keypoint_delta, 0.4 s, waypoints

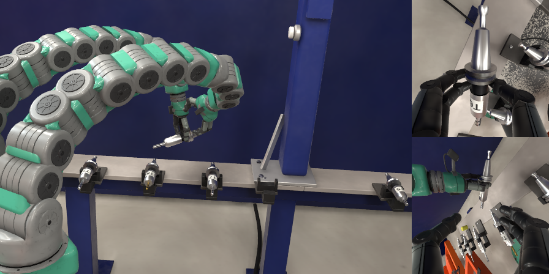R -13 640 1599, -43 66 62, 52 74 -42, 68, tips 0 -43 146, 12 42 146, -12 42 146. L -44 768 1739, 18 98 -10, 37 -16 -91, 27, tips 0 20 145, 12 -29 146, -12 -20 146. Camera 899, 2 40 92, 100 -5 0

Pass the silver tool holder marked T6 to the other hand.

R497519534500498504506503500t500500500i500500500m500500500 L491487518525480475528490440t500471486i500525493m500523491
